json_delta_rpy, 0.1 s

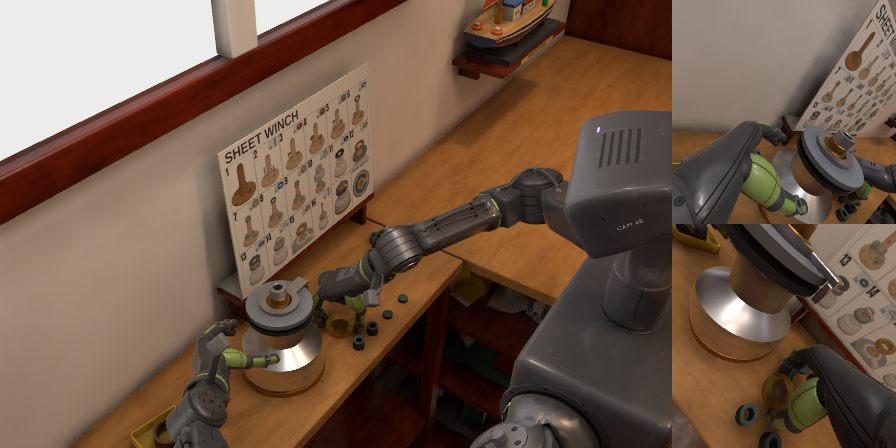R 507 -105 15, 0 -2 -100, 95 30 -1, 52, tips 15 13 125, 24 81 125, 6 77 126, -10 40 66, -22 39 60. L 545 93 106, -11 -90 -42, -99 12 2, 88, tips 15 4 124, 24 -98 125, 6 -99 125, -10 -40 66, -22 -39 59. Base. Camera -53 669 979, 47 -64 -61, -81 -59 0

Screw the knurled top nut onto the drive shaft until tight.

{"right": {"position": {"x": -0.3, "y": 0.1, "z": 0.1}, "grip": 0.53, "index": {"index_x": 0.0, "index_y": -0.9, "index_z": 0.0}}, "left": {"grip": 0.92}}
